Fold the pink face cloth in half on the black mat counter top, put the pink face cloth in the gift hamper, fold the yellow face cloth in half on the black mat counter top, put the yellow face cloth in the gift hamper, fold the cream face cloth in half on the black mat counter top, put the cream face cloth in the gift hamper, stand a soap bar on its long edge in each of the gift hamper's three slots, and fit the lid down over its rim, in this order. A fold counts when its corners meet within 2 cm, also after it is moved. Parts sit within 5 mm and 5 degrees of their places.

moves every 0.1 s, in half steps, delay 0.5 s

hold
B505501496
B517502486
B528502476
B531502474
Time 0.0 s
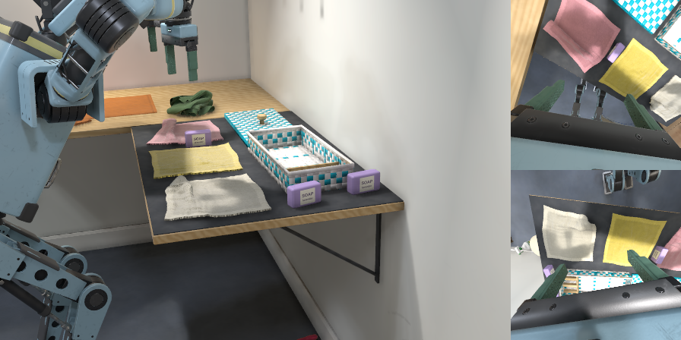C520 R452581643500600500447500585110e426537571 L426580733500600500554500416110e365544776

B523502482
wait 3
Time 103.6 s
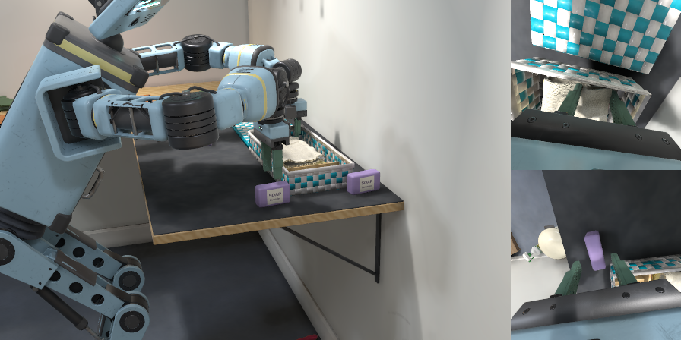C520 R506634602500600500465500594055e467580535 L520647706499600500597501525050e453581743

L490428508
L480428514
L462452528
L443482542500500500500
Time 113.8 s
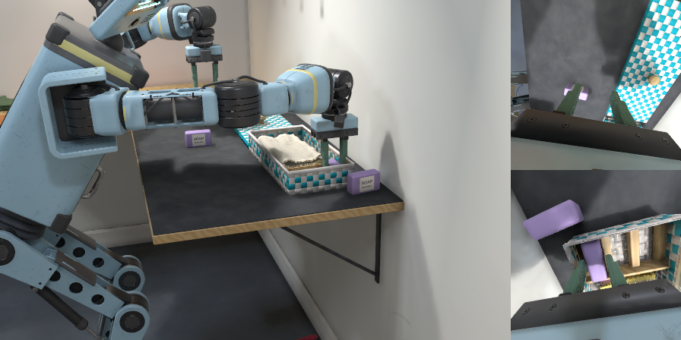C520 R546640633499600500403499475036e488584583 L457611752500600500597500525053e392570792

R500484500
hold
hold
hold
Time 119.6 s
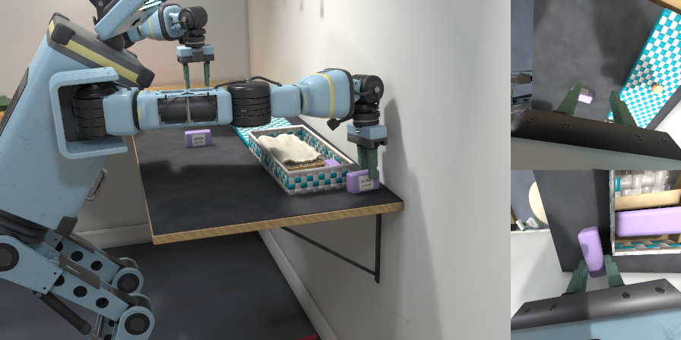C520 R566644619504599490461511592030e494587591 L450611753500600500595500532053e383570788

R500472500
R498444501500498500500
R493424502502494500500
R480416507501478502500e497450477
R466424514501460506500
R452448521501442506500
R443474523502432507500
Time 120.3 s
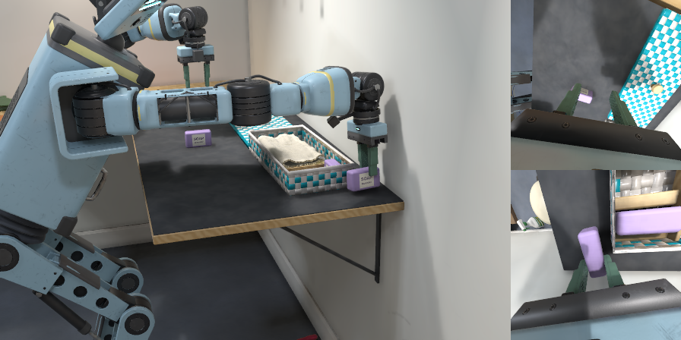C520 R566640619504599490461511592030e494584591 L450611753500600500595500532053e383570788

R441490525502428507500
R440496527502426507500e495496462 Le500502500
R440500527502426507500e495498468
R440502527502426507500e496504472
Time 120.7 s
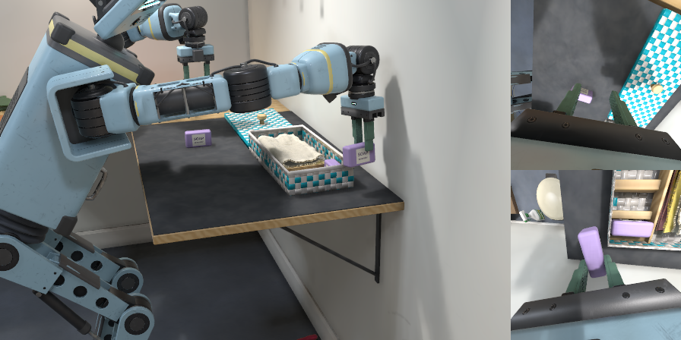C520 R561623621504600492442509581030e493576583 L450611753500600500595500532053e383570788

R442508527503428505500e496506474
R445514524503432503500e497506477
R456514518503446503500
R472512514503464503500
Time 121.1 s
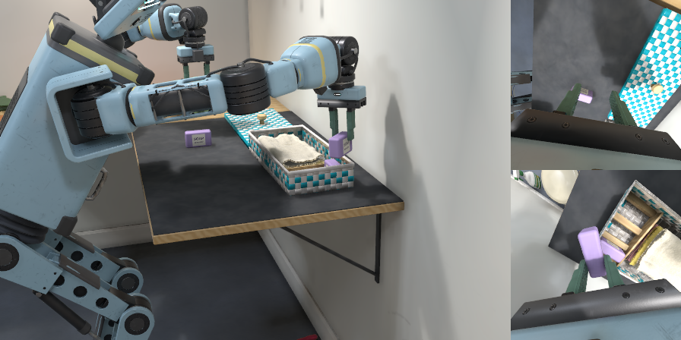C520 R548622627503600495408504538030e492575574 L450611753500600500595500532053e383570788

R486506507501484502500
R496502501500496500500
hold
hold
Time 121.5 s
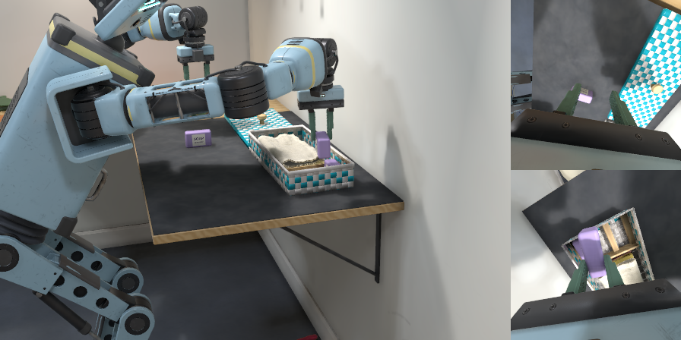C520 R536624632501600499401501486030e492577569 L450611753500600500595500532053e383571788

R500512498
R502528499
R500542498
R500548500500498500500
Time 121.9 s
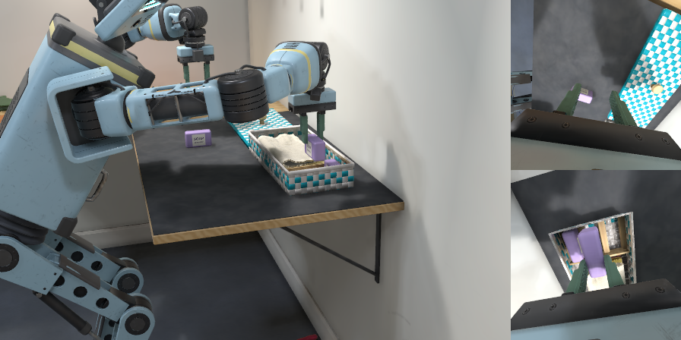C520 R533625634500600500403501475030e492578568 L450611753500600500595500532053e383570788

R500542500
R500532500
R500528500
R500530500
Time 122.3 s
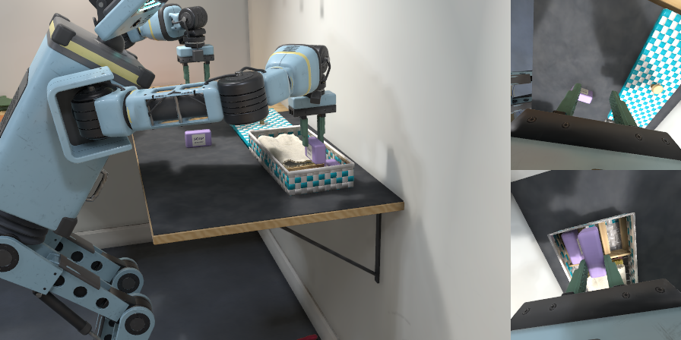C520 R533629633500600500403500475030e492580568 L450611753500600500595500532053e383570788

R502530500
R500526500e500504500
R500512500
R500502500
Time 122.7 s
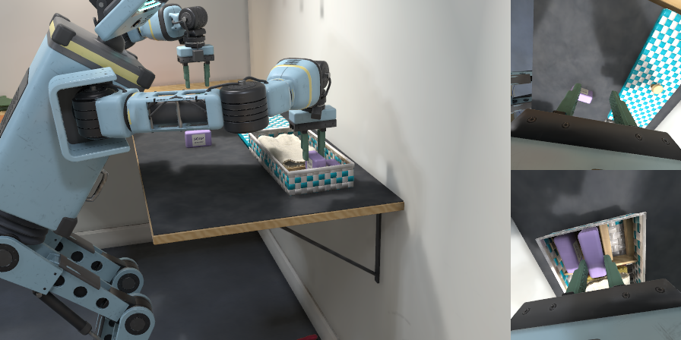C520 R533638633500600500403500474030e492584568 L450611753500600500595500532053e383570788

hold
hold
R500500500500500500510 L501506494500490500500
R500498500500500500505 L501514486500476500500
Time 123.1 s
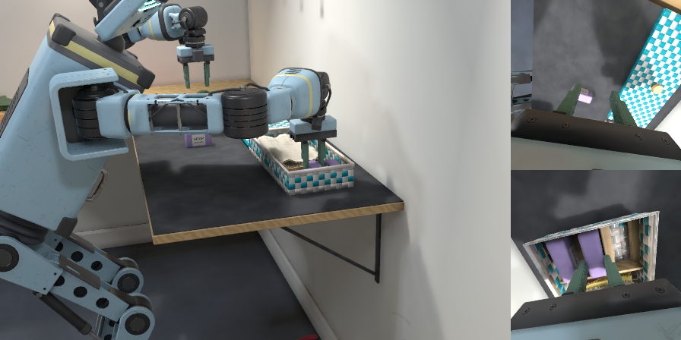C520 R533644633500600500403500474030e492586568 L450611753500600500595500532053e383570788

R500494500 L500522473500456500500
R500488500 L500528465500440500500
R500468500 L504530460502434500500
R499450498500500500503 L502528459502432500500e520488495
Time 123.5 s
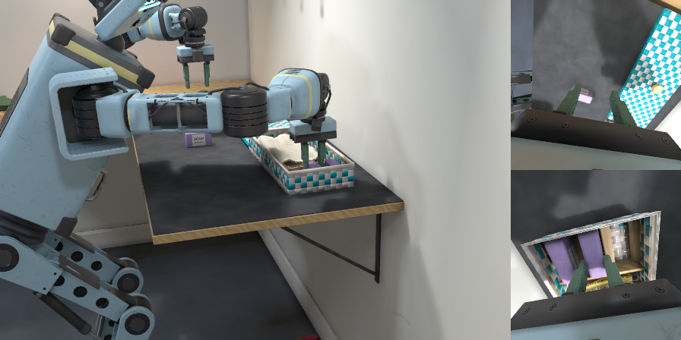C520 R533644633500600500403500474032e492586568 L450611752500600500594500535053e383570788

R485438484 L502528459500430500500
R471432466500500500504 L502526459500428498500
R454442445 L502528457500428498500
R441454430498500500504e471480423 L502532459500430500500
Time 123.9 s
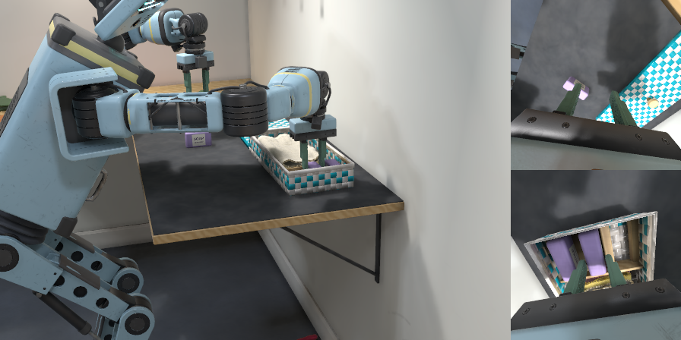C520 R533640633500600500403501474035e492585568 L450617745500600500572500569053e386571787

R436460425e463484417 L501542461500436500500
R434462424500500502504e458486420 L502546466500444500500
R434464422 L501540478500460500500
R434464424500500502503 L501526488500478498500
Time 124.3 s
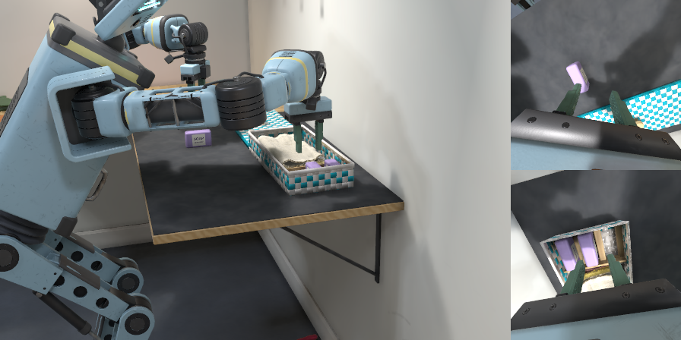C520 R527627626501600500403501474042e489579559 L451623736500600500527500596053e391569786

R439466430 L499514494500490500500
R447468438
R461478456
R476488473
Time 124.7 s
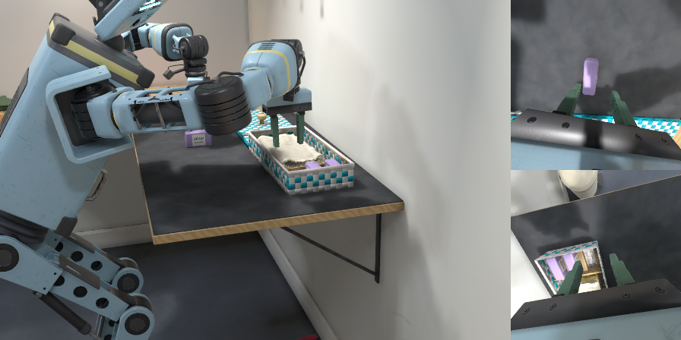C520 R513618610501600500403501474050e480576541 L451632729500600500486500599053e397570784

R489494487
hold
hold
hold
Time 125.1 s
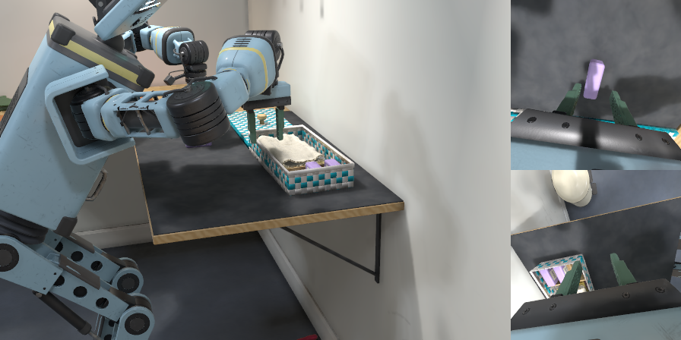C520 R502611597501600500403501474053e470577529 L451634728499600500482500598053e398570784

L497508497499502498500
L496520493499502498494
L496534493500502500500
L496540493500502500493e509506498
L498536493e509508498
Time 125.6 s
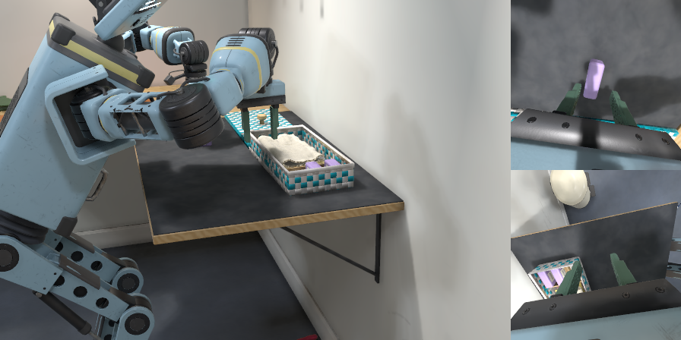C520 R500611595500600500403500474053e469577528 L451634728500600500482500598053e398570784

L500526498e506512499
L500514500e502504500
hold
hold
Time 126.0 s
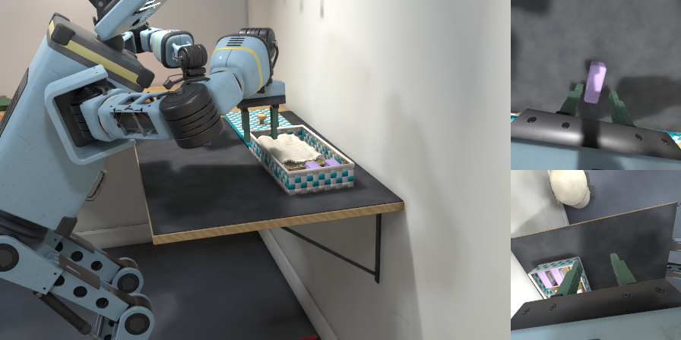C520 R500611595500600500403500474053e469577528 L450639727500600500483500599045e399573784

L500500500500500500480
hold
L500502500
hold
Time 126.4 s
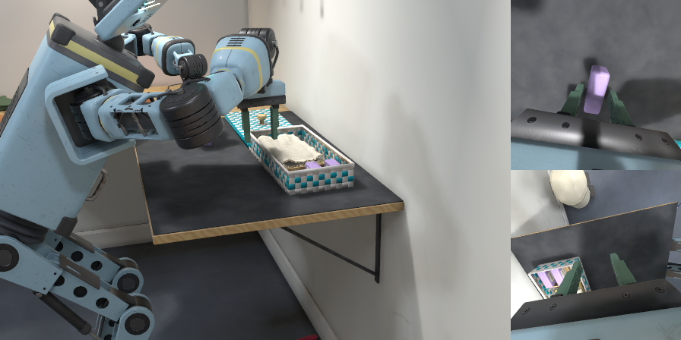C520 R500611595500600500403500474053e469577528 L450644727500600499484501599045e400574784

hold
hold
L500500500
hold
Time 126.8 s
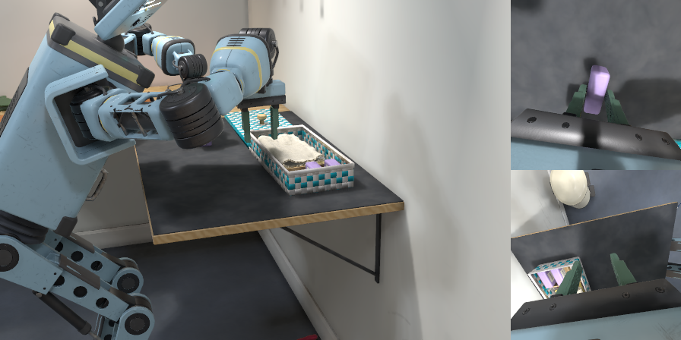C520 R500611595500600500403500474053e469577528 L450644726501600499484501599030e400574784

hold
L500490500
L500478500
L500456500
L500438500
L500430500
L500434500
L498450500
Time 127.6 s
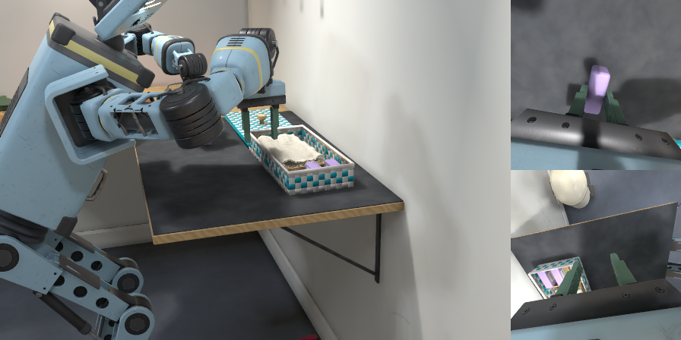C520 R500611595500600500403500474053e469577528 L450642726501600499484501599030e399573784

L498470500
L500486500
hold
hold
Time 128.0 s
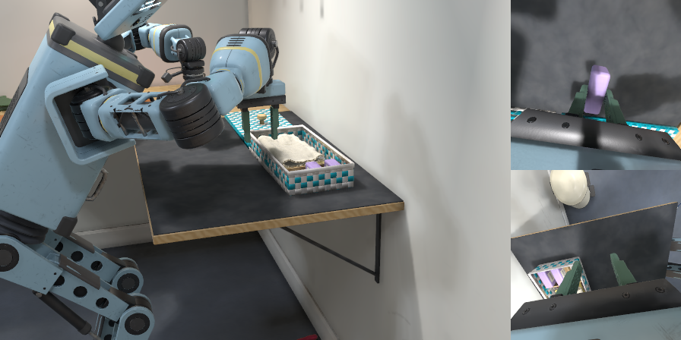C520 R500611595500600500403500474053e469577528 L450628727501600500483501599030e397568784

B500500499
B499499491
B498497475
L500498498 B497494458
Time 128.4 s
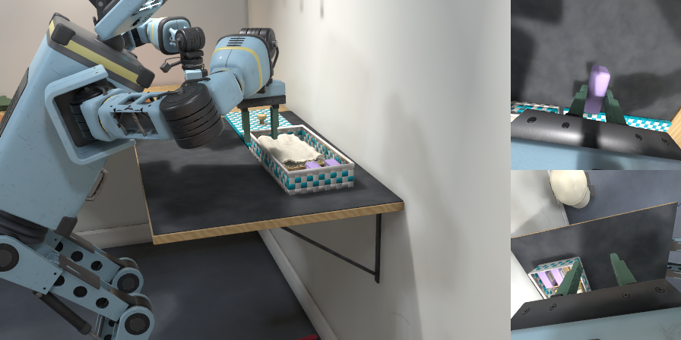C520 R500611595500600500403500474053e469577528 L449624727501600500483500599030e397567784

B495492445
B494491438
B494491435
B495491438
B496492446
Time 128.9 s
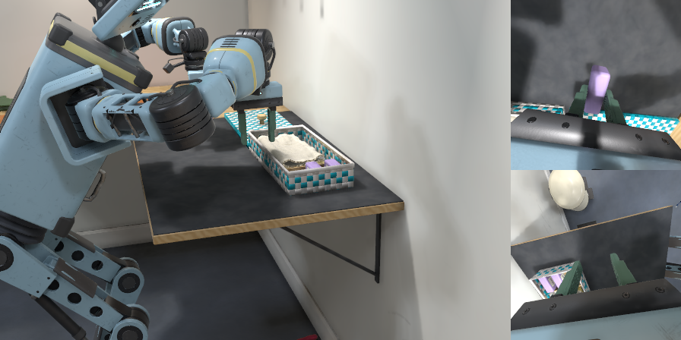C520 R496611585500600500402500481053e461577520 L455624720501600499490501600030e406567780

B497494459
B498497475
hold
hold
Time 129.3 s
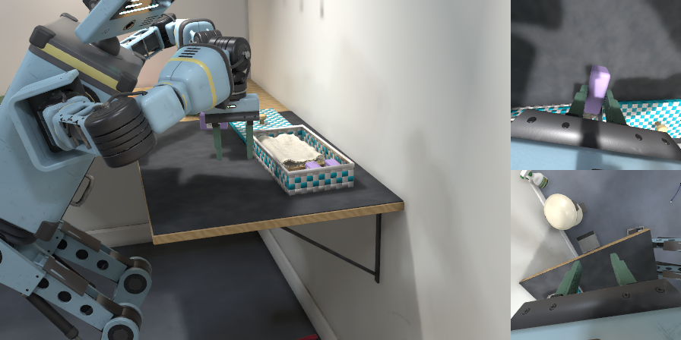C520 R482611558500600500400500500053e434577501 L467624698500600500510500600030e431567766

hold
hold
hold
hold
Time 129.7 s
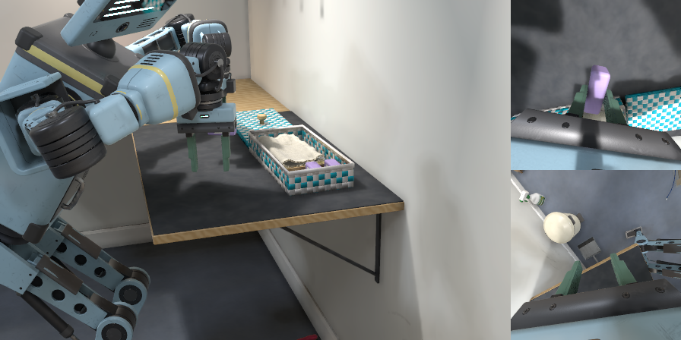C520 R474611547500600500400500509053e422577494 L471624687500600500518500598030e442567759

hold
L506496491500504500500
L517494480500510500500
L534492463500520500500
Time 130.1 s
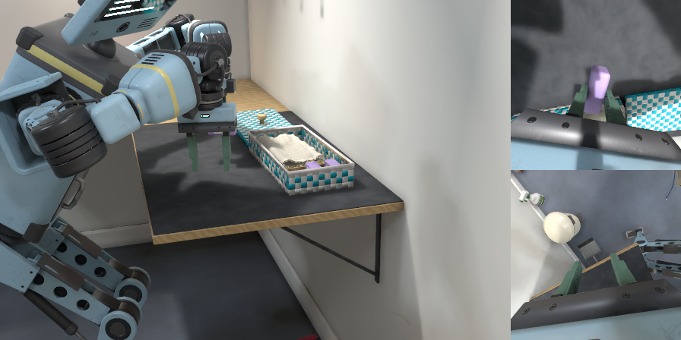C520 R474611547500600500400500508053e422577494 L471624688500600500518500598030e441567759

L548488446500530500500
L558490432500536500500
L564494423500540500500
L569494420500542498500e559494418
L568496422500544498500e551494418
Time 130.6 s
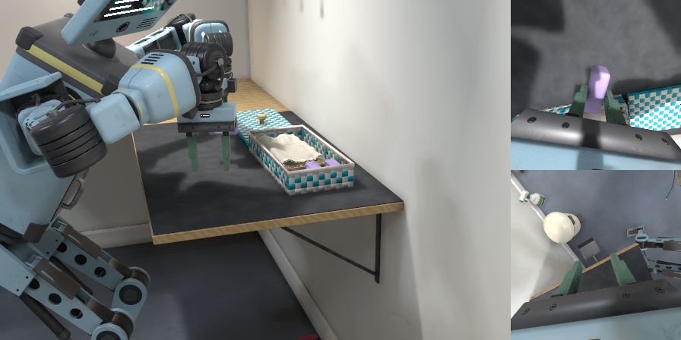C520 R474611547500600500400500508053e422577494 L474623685500600500523500597030e446565755

L568498422498542500500e548502413
L568500422498542500500e542506413
L568500422500542500500
L568502422500542498500
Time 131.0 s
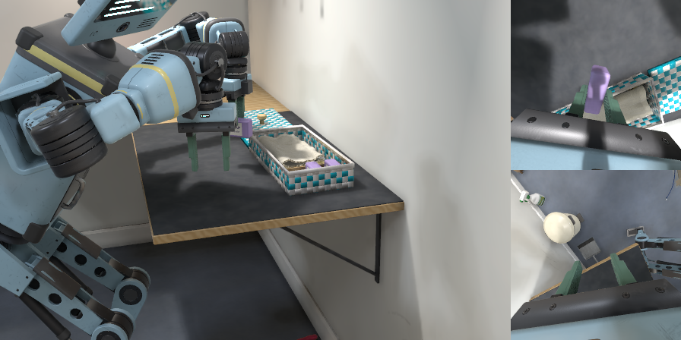C520 R474611547500600500400500508053e422577494 L487621669500600500550500587030e459564738

L568504422499544498500
L568508424498542500500
L562510431500538500500
L554512439500534498500
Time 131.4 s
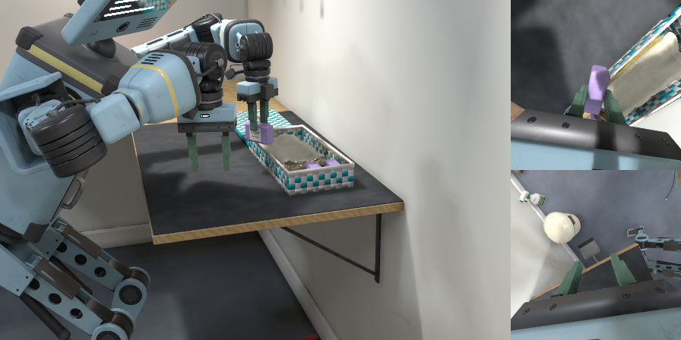C520 R474611547500600500400500508053e422577494 L502621652500600500575500566030e469565719

L539510458500524498500
L524506477500514498500
L513504491
hold
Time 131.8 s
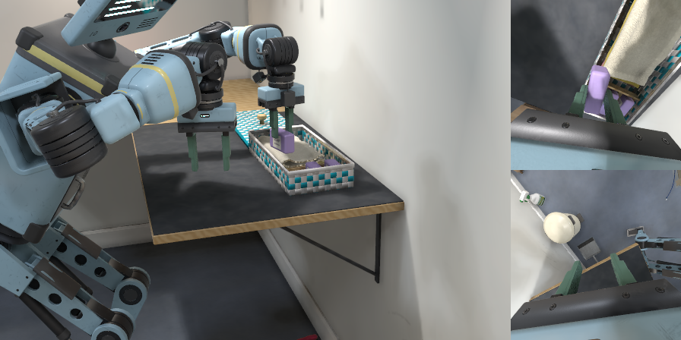C520 R474611547500600500400500508053e422577494 L516622635499600500592501540030e473570696

hold
hold
hold
hold
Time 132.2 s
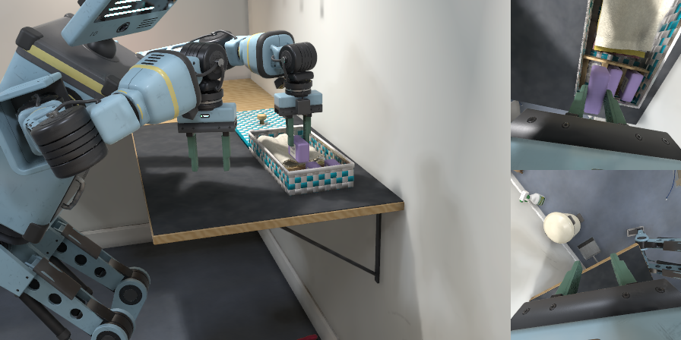C520 R474611547500600500400500508053e422577494 L524624626500600500597500524030e473573684

L500498502
hold
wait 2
L491500496
L481504493500498500500
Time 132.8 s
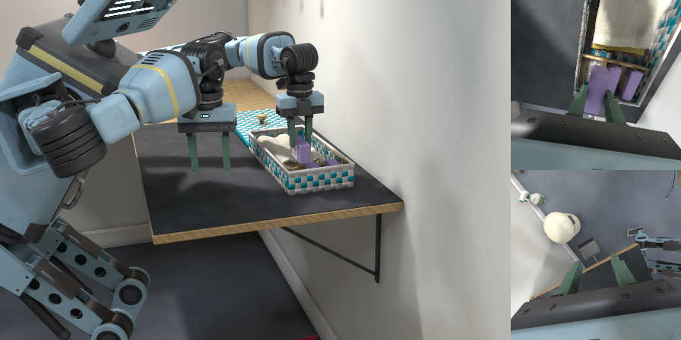C520 R474611547500600500400500508053e422577494 L524625626500600500597500525030e473572685

L483522494
L491540496500498500500
L496546499
L498540500
L500532500
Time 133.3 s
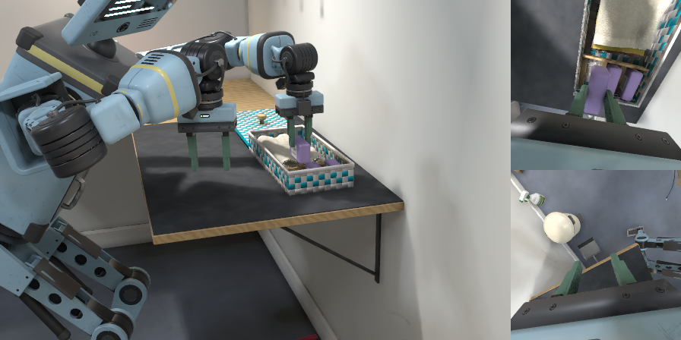C520 R474611547500600500400500508053e422577494 L523625626500600500597500525030e473572686

L500526500
L500528500
L500530500
L500526500
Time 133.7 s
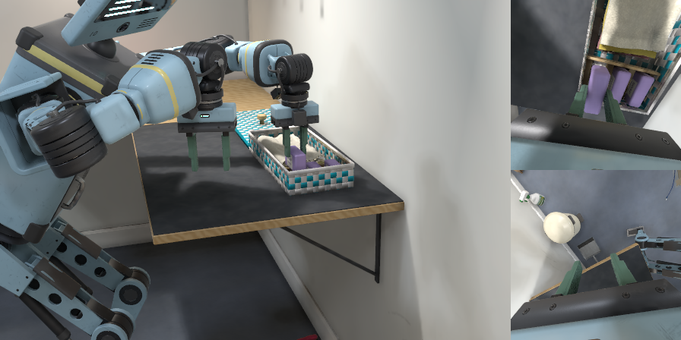C520 R474611547500600500400500508053e422577494 L521633625500600500597500526030e474577687

L500522500
L500512500
hold
hold
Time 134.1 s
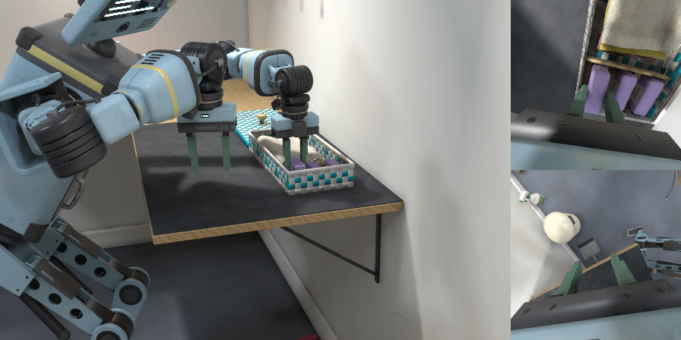C520 R474611547500600500400500508053e422577494 L521639625500600500597500526030e474580687

L502502500500500502510
L502500500500500502506
L500494500
L500486500
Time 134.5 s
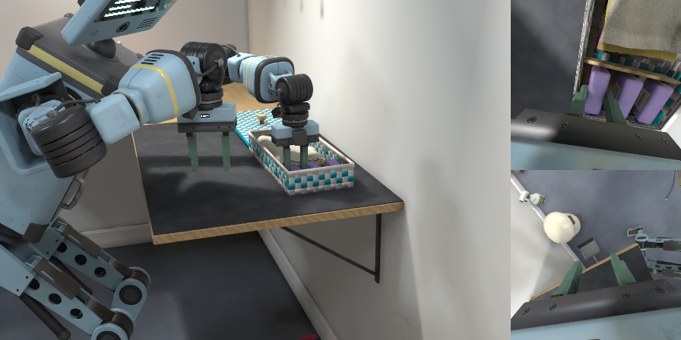C520 R474611547500600500400500508053e422577494 L521643625500600500597500526030e475581687

L500470500
L501452504
L496442524
L493444548500500500503
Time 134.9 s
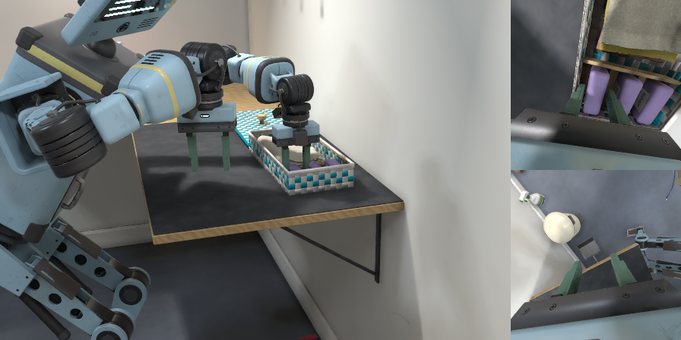C520 R474611547500600500400500508053e422577494 L521643625500600500597500526036e475581687

L490460576e496466577
L489476596
L487486604500502500500
L487490606
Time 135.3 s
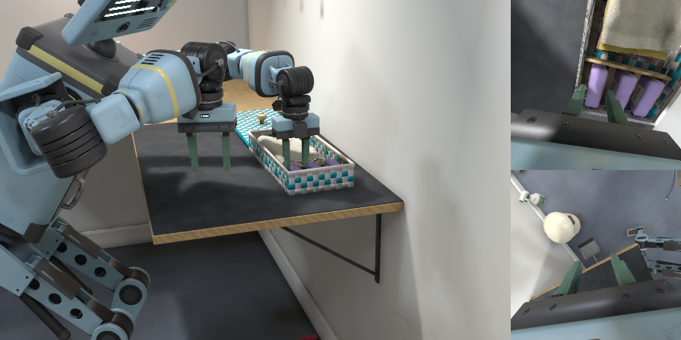C520 R474611547500600500400500508053e422577494 L521635626500600500597500526036e474577690

L487492606
L487494606500500502504
L485498605
L487500606502502500506e460496581
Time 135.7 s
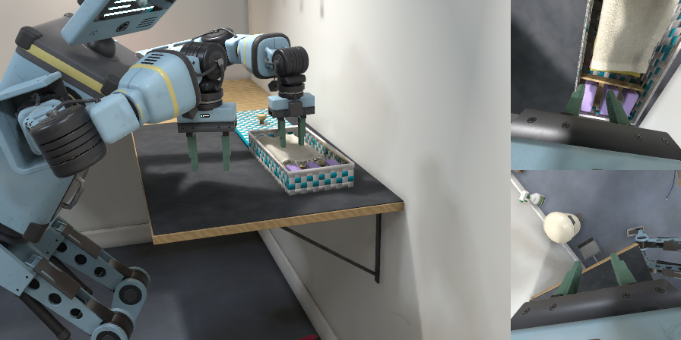C520 R474611547500600500400500508053e422576494 L519627644500600500597500526039e472571709

L487500606
L485500605
L485500605
L487500606500502502503
